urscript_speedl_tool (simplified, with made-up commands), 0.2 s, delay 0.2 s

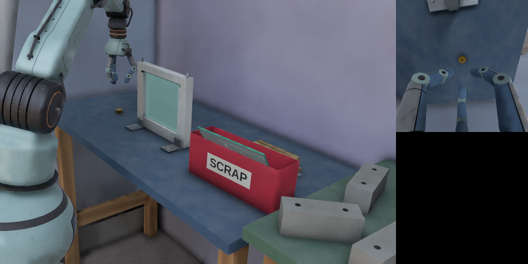R -269 380 1465, -1 100 0, -100 -1 -4, 39, tips 0 -27 146, 24 14 146, -24 14 146. Base. Camera 512, 2 36 93, 100 -5 0

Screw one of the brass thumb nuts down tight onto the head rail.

speedl(in_tool([-0.001, -0.001, 0.148, -0.04, -0.02, -0.30]), a=5)
rq_move(185)
set_thumb([0.000, 0.000, 0.000])
set_index([0.000, 0.000, 0.000])
set_middle([0.000, 0.000, 0.000])
set_base([0.000, 0.000, 0.00])
